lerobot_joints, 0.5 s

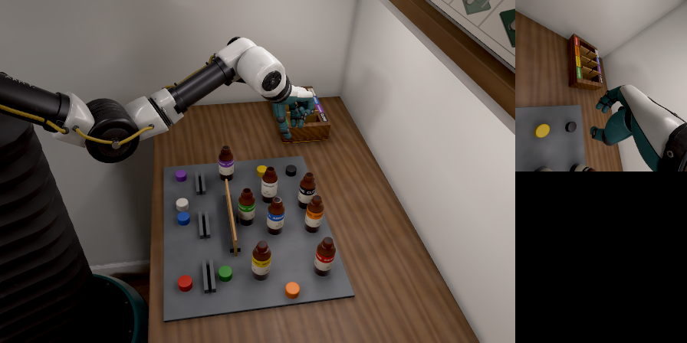R joints 43 5 68 12 -72 -34, 664 -268 140, 13 -21 -97, 89 46 2, 36, tips 15 21 124, 24 72 125, 6 72 125, -10 40 66, -21 39 60. Torso joints 447. Base. Camera 123 -887 735, 43 60 -67, 83 -56 3
{"j1.pos": 43.0, "j2.pos": 5.2, "j3.pos": 68.4, "j4.pos": 12.0, "j5.pos": -71.8, "j6.pos": -33.9, "grip.pos": 37, "thumb_x.pos": 15.1, "thumb_y.pos": 21.5, "thumb_z.pos": 124.3, "index_x.pos": 23.9, "index_y.pos": 71.9, "index_z.pos": 125.1, "middle_x.pos": 6.4, "middle_y.pos": 72.3, "middle_z.pos": 125.0, "ring_x.pos": -9.9, "ring_y.pos": 40.0, "ring_z.pos": 66.1, "little_x.pos": -21.1, "little_y.pos": 39.1, "little_z.pos": 59.9, "t1.pos": 446.5, "forward.pos": 0.0, "left.pos": 0.0, "turn_left.pos": 0.0}

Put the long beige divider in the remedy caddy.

{"j1.pos": 28.2, "j2.pos": 11.8, "j3.pos": 91.7, "j4.pos": 11.9, "j5.pos": -81.9, "j6.pos": -8.4, "grip.pos": 37, "thumb_x.pos": 15.2, "thumb_y.pos": 20.8, "thumb_z.pos": 124.5, "index_x.pos": 23.9, "index_y.pos": 71.9, "index_z.pos": 125.1, "middle_x.pos": 6.5, "middle_y.pos": 72.6, "middle_z.pos": 125.1, "ring_x.pos": -10.0, "ring_y.pos": 40.0, "ring_z.pos": 65.9, "little_x.pos": -21.6, "little_y.pos": 39.2, "little_z.pos": 59.3, "t1.pos": 446.5, "forward.pos": -0.2, "left.pos": 0.0, "turn_left.pos": 0.0}
